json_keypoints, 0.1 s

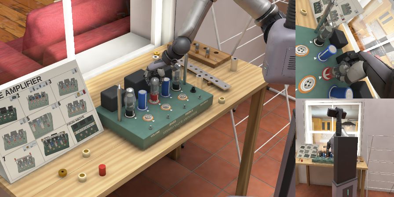R 535 -55 146, 0 0 -100, 98 -21 0, 27, tips 12 18 104, 19 58 105, 5 59 105, -8 36 47. Base. Camera 493 1513 1080, 4 -84 -54, -100 -6 2
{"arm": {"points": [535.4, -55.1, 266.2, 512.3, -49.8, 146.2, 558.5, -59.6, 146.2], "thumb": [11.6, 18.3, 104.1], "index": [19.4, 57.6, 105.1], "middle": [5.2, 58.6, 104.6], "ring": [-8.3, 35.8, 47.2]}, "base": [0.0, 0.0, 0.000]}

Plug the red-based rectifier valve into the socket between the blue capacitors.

{"arm": {"points": [535.3, -54.7, 256.2, 519.3, -51.0, 136.3, 550.9, -57.7, 136.2], "thumb": [14.3, 46.8, 94.3], "index": [17.7, 43.3, 101.2], "middle": [5.2, 44.1, 99.8], "ring": [-8.3, 35.0, 47.9]}, "base": [0.1, 0.0, 0.000]}
